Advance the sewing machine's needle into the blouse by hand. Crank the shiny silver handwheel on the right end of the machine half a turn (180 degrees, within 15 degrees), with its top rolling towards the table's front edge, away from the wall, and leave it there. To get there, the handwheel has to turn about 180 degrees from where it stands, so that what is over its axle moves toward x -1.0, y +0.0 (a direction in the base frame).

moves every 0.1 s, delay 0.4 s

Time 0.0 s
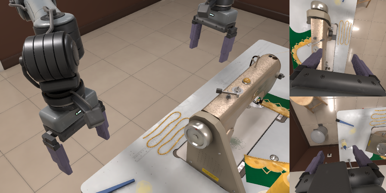C540 R470611336511599493559500581094e429565422 L544604419492599491432501573094e510563503

hold
R500500500497498500500
R499500500493495501500
R498501501490492502500
R497500500487490502500
R497500500485489502500
R498500501485488502500
R498500501486488502500
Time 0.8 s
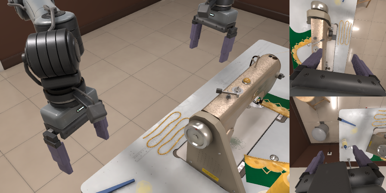C540 R470611336510599488556504583094e427566424 L544604419492599491432501573094e510563503

R498500500486488501500
R498500501486488501500
R499499502486488502500
R499499501486487502500e477498512
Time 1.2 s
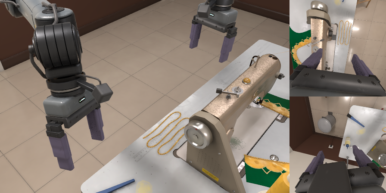C540 R469611337511594467539527588094e419567431 L544604419492599491432501573094e510563503

R499499501487487501500
R499499502487487501500
R499499502487487501500e476494509
R499499502487487501500
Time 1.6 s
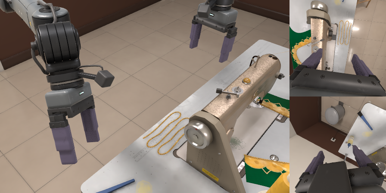C540 R468611337516586452524544587094e410567438 L544604419492599491432501573094e510563503

R499499502487487501500
R500499503488486501500
R500499503488486501500
R499499502488486501500
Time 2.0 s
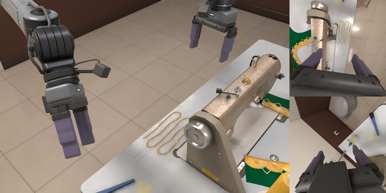C540 R467610338526574438503563577094e400565443 L544604419492599491432501573094e510563503

R499499504488486501500
R499499504488486501500e476491494
R500500504488485501500
R500499504489485501500
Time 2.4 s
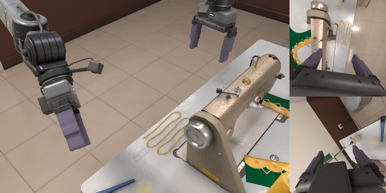C540 R467610339539562432487577563094e390562445 L544604419492599491432501573094e510563503

R500499505489485501500
R500499505489485500500
R500500505490485500500
R499499505490484501500
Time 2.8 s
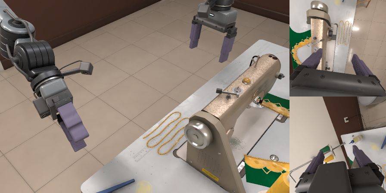C540 R467609340553550432473586543094e380558443 L544604419492599491432501573094e510563503

R499499506490484501500
R499500506491484500500
R500500507491484500500
R499500506491484500500
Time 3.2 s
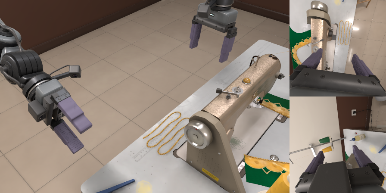C540 R467609343568540439465591521094e373554439 L544604419492599491432501573094e510563503

R499500507492483500500
R499500507492483500500
R499500507492483500500
R499500508493483499500
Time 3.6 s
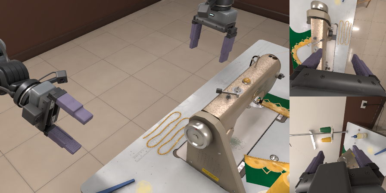C540 R467609346582532452462593498094e367550431 L544604419492599491432501573094e510563503

R498501508494482499500
R498501509494482500500
R498500508494482500500
R497501509495482499500
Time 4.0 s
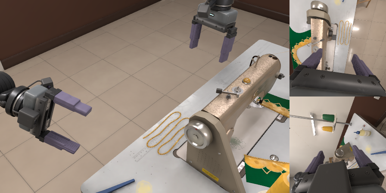C540 R466609349591528469465591480094e363545420 L544604419492599491432501573094e510563503

R496501509496482499500
R496501510497482499500
R496501510497482498500
R496501511498481498500
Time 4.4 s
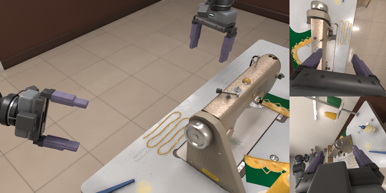C540 R466609353596525492474589462094e363540407 L544604419492599491432501573094e510563503

R495501511499481498500
R495501509500484498500
R496501507500488499500
R497501505500492500500
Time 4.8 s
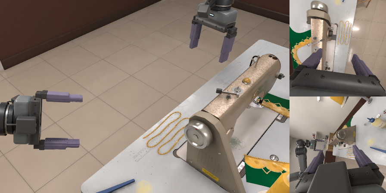C540 R464609357596523517488587452094e368535394 L544605419492599491432501573094e510563503

R499500502
hold
hold
hold
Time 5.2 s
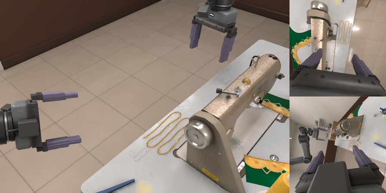C540 R461610361589520540503587450094e377531382 L544604419492599491432501573094e510563503

B500499503
B499495512
B498489524
B498483535
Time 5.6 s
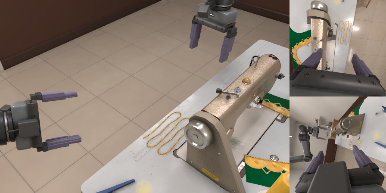C540 R461610361588521542504587450094e378531380 L544604419492599491432501573094e510563503

B498478545
B498474554
B497471562
B497469568
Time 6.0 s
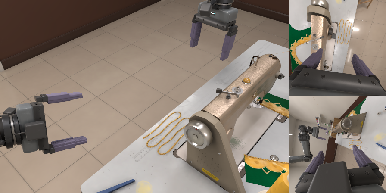C540 R464610361587520545505587450094e380531376 L545604421492599491429501570094e508563503

B497467573
B497465575
B497465575
B497466574
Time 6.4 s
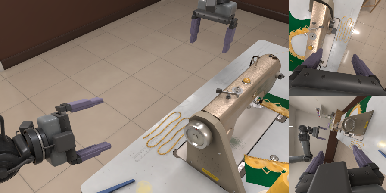C540 R479610356577520561515587452094e392531358 L547604430494599489417501556094e497563504

B497467571
B497469566
B498472560
B498476552
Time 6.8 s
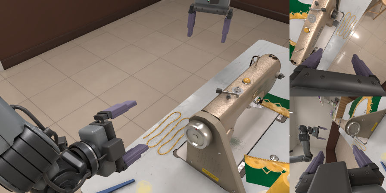C540 R496610355563520575524587456094e412531337 L547604441496599488407501538094e481563503

B498480543
B498485532
B499491520
B499496509
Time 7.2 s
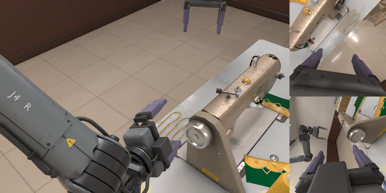C540 R513610357546521586533587462094e435531322 L545605452499599488402501518094e468563499

hold
hold
hold
hold
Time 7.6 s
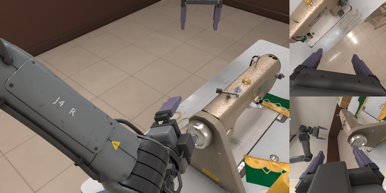C540 R522610359536521591537587466094e447531317 L543604458500599488400501507094e462563496

hold
R500501500 L500501500
R500507500e500507500 L500507500e500507500
R500515500e500515500 L500515500e500515500
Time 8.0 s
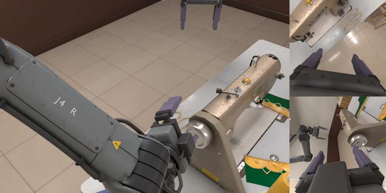C540 R521610359536521591537587466094e447531317 L543604458500599488400501507094e461563496

R500521500e501521501 L499521500e499520500
R500525500e504523502 L500525500e499521499
R500524500e502522501 L500524500e499521499
R500521500e500521500 L500521500e500521500
R500520500e500520500 L500520500e500520500
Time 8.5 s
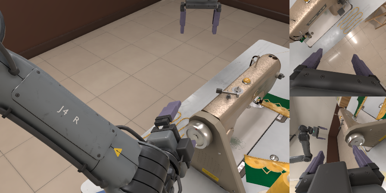C540 R521615359536521591536587466094e448534317 L543609458500599488400501507094e461566496

R500519500e499519500 L500519500e500520500
R500514500e495517497 L500513500e502519502
L500505500
hold
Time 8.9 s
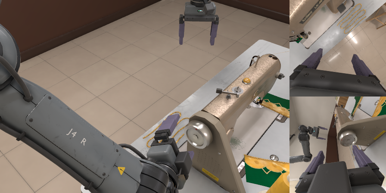C540 R521625359536520591537587466094e449544317 L543620458500599488400501507094e461575496

hold
hold
hold
R507509506
